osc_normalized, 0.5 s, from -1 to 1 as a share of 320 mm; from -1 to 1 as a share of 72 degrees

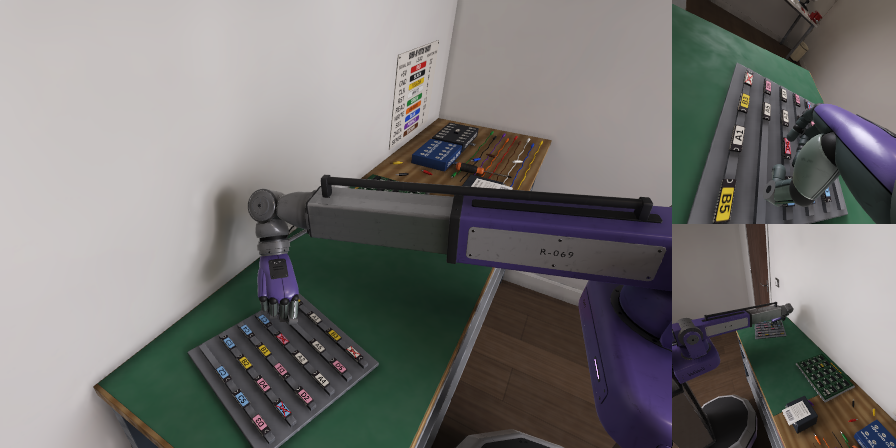R 689 111 44, 4 2 -100, -60 80 0, 18, tips 17 22 105, 17 74 105, 7 36 87, -8 31 78, -18 32 70. Base. Camera 393 607 654, 30 -78 -55, -93 -37 2

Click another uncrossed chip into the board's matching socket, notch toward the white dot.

[0.040, 0.215, -0.060, 0.005, 0.000, 0.307, 0.61, 0.000, 0.000, 0.000, 0.000, 0.000, 0.000, 0.000, 0.000, 0.000, 0.000, 0.000, 0.000, 0.000, 0.000, 0.000, 0.000, 0.000, 0.000]
